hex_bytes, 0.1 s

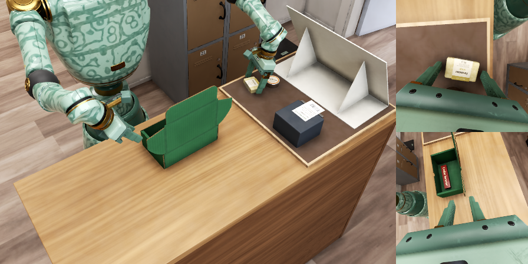R -179 844 798, 48 81 33, 57 -1 -82, 33. L 210 1018 1229, -24 97 -8, -31 0 95, 92. Base. Camera 1052, 0 72 69, 100 0 0

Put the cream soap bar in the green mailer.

800800800800800800B218008008008008008002AA800800800
